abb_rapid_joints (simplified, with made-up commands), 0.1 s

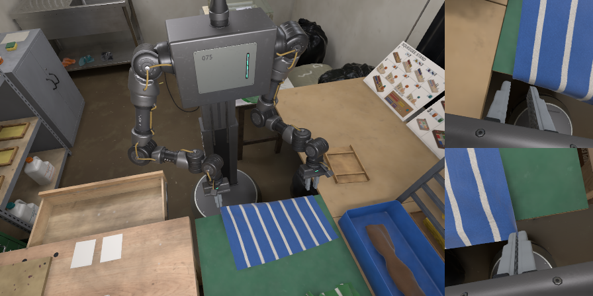R joints 12 23 -67 109 14 -84 54, 377 -104 879, 39 0 -92, 1 -100 0, 2. L joints -7 -11 22 114 -1 -86 -24, 402 323 898, 32 0 -95, -1 -100 0, 26. Torso joints 943. Base. Camera 858 -161 1864, -62 11 -77, 22 97 -4
T_ROB_R: MoveAbsJ [11.9,22.7,-66.8,109.5,14.4,-84.3,53.8], v10, fine, tool0;
T_ROB_R: g_MoveTo 1.7;
T_ROB_L: MoveAbsJ [-6.8,-11.2,22.0,114.0,-1.5,-86.3,-23.9], v10, fine, tool0;
T_ROB_L: g_MoveTo 25.8;
Set_torso [943.0];
Set_base [0.0,0.0,0.0];

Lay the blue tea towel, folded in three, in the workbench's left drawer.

T_ROB_R: MoveAbsJ [12.0,22.7,-66.9,109.5,14.5,-84.5,53.9], v10, fine, tool0;
T_ROB_R: g_MoveTo 0.0;
T_ROB_L: MoveAbsJ [-7.1,-9.8,17.9,114.2,10.8,-86.8,-31.9], v200, fine, tool0;
